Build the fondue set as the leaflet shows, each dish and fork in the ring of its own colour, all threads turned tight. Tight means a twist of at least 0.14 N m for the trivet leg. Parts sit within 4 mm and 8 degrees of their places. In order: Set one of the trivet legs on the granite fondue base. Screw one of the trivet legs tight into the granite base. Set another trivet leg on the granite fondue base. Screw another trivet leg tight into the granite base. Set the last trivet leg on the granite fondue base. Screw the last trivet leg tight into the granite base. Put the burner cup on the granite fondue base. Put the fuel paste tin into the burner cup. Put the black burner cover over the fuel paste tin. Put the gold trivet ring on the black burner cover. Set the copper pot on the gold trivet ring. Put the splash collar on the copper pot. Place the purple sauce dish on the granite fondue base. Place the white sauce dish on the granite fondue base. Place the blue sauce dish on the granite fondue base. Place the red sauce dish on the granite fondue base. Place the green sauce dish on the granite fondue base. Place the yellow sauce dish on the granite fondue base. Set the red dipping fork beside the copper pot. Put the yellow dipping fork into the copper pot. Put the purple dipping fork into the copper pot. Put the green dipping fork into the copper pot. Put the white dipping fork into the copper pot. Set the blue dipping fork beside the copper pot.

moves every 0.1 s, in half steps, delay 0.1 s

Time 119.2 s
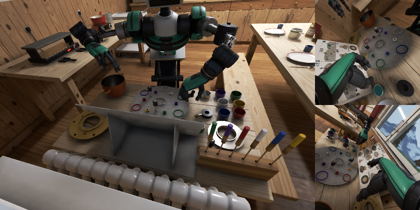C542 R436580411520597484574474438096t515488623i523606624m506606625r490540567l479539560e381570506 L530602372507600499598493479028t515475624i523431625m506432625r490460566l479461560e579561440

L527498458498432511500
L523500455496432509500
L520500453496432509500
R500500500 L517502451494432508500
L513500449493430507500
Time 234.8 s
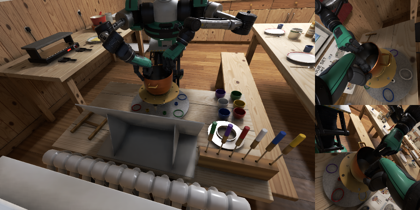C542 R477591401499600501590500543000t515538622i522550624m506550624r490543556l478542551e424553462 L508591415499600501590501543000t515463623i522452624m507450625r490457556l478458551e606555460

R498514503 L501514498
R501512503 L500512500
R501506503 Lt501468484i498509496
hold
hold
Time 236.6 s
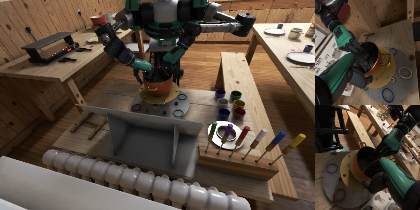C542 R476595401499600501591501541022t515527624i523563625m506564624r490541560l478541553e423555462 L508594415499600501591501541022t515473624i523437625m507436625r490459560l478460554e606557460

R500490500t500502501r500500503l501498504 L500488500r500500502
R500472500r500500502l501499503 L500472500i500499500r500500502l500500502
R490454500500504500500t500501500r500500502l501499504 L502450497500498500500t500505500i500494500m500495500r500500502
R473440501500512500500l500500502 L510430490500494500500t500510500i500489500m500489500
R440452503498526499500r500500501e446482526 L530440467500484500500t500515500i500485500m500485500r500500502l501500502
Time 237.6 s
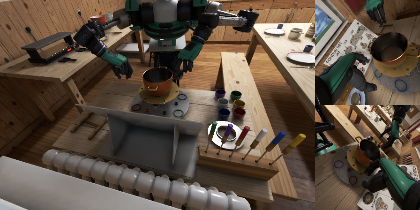C542 R445588403500600500600500493022t515528624i523565626m506565625r490541566l478539559e399553480 L527587393499600501574500567088t515505625i524401626m506402626r490459566l479461559e609554462

R416530506500536500500 L585552408498454499500i500493498
R447530503499522502500 L585552408498452499500t500503499i500496499
R474524502499510502500 L585556408498452499500m500499500
R492512502 L585556408498454499500
L581560410497456498500
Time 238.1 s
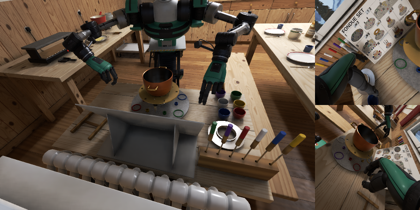C542 R432594404500600500597500474022t515528624i523565626m506565625r490541566l478539559e393555488 L549601369499600501540500591096t515512623i524394624m506393625r490459566l479461559e607556461

R500500500 L579564413497458498500
L572570421497464498500e453516473
L561576433499470497500e448516474
L543568452498478499500
L523558474498486499500
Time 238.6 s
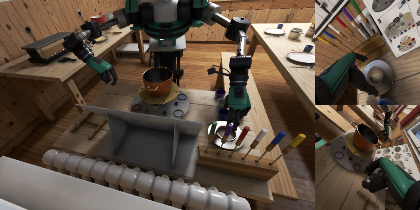C542 R432594404499600500597500474022t515528624i523565626m506565625r490541566l478539559e393555488 L566619351499600501512499599096t515512623i524394624m506393625r490459566l479461559e595561455

L508534488497492498500
L499516497
hold
hold
L500500500
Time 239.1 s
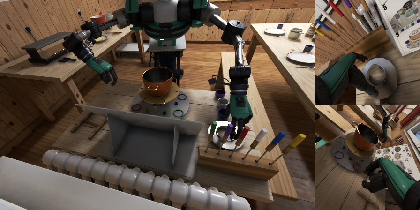C542 R432594404499600500597500474022t515528624i523565626m506565625r490541566l478539559e393555488 L567624349500600500508500600096t515512623i524394624m506393625r490459566l479461559e593563454

hold
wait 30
L499512502
L498524503500502500500
L497538505
L498542503t500498501i500502501m500503500
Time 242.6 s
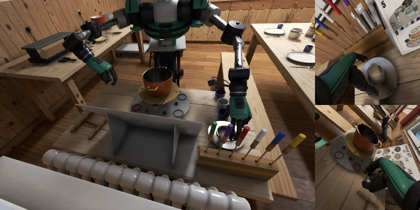C542 R432594404500600500597500474022t515528624i523565626m506565625r490541566l478539559e393555488 L567627349500600500509500600096t515512623i524394624m506393625r490459566l479461559e592565454

L499540502502500501500
L502528501t500493501i500505501
L499516502t500488501i500509500m500507500
Lt500494501i500509500m500511500
Li500495498m500505500
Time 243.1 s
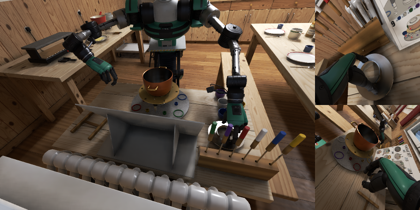C542 R432594403500600500597500474022t515528624i523565626m506565625r490541566l478539559e393555488 L567635350500600501509499600087t515504624i524403626m506400625r490459566l479461559e589568454

Lt500505500i500493499
Lt500490502i500507501m500506500r500500499l500500499
Lt501473502i499520502m500514500r500500497l500500497
Lt502460499i499524501m500520498
L500496500i499518501r500500497l501500497
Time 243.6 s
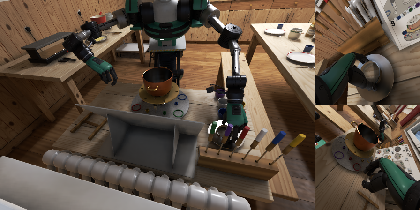C542 R432594404500600500597500474022t515528624i523565626m506565625r490541566l478539559e393555488 L567635350500600500509500600078t515500626i524406626m506407625r490459564l479461557e589568454

L500482500t501463498i498519500m500519498r500500497
L500460500l501499498
L496430502r500500497l500500498
L490408508l500500498
L480390515r500499497l500500498e537454506
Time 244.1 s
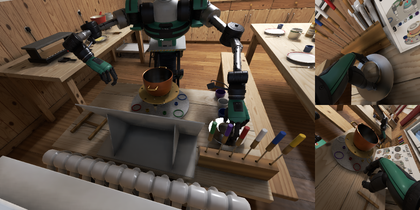C542 R432594403500600500597500474022t515528624i523565626m506565625r490541566l478539559e393555488 L566625350500600500509500600077t515498626i524406626m506407625r490459560l479460554e594563455

L469384525500500500500e536450508
L453386536e530454509
L441396547r499499498l500499499
L427410557
L417424564
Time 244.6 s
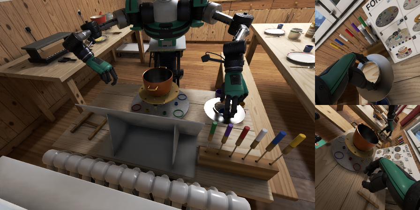C542 R432594403500600500597500474022t515528624i523565626m506565625r490541566l478539559e393555488 L556598359500600499509501600077t515498626i524406626m506407625r490458557l479459552e602553457

L409436569
L404444573e491478492
L403450574e484478489
L403452574e476478486
L403450574e468476480
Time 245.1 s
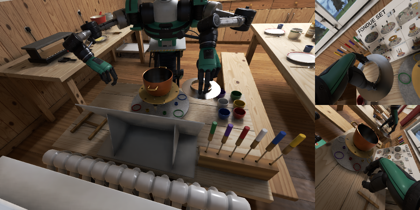C542 R432594403500600500597500474022t515528624i523565626m506565625r490541566l478539559e393555488 L533583377500600499509501600077t515498626i524406626m506407625r490458556l478459551e599548455

L402454576t501464498r500499500l500499499
L402456576
L400458575500500500500
L400474579
L404494577e434488479
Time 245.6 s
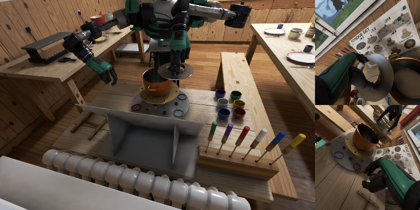C542 R432594403499600500597500474022t515528624i523565626m506565625r490541566l478539559e393555488 L507572396500600499509501600077t515499626i524406626m506407625r490457556l478458551e587543449

L421526562e447502485
L443552544e462516491
L470558526502500501500e482524495
L489542509
L499522502
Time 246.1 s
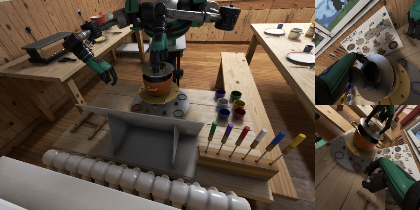C542 R432594404500600500597500474022t515528624i523565626m506565625r490541566l478539559e393555488 L492581408500600500508500600077t515499626i524406626m506407625r490457556l478458551e578546447

hold
hold
hold
hold
L500508500501500498500
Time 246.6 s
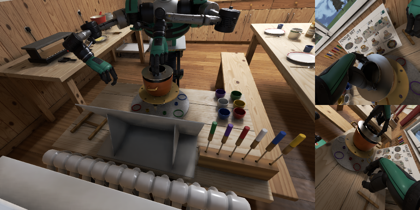C542 R432594403500600500597500474022t515528624i523565626m506565625r490541566l478539559e393555488 L492583408500600500508500600077t515499626i524406626m506407625r490457556l478458551e578547447

L500518500502500497500
L500520500
L500516500
L500510500
hold
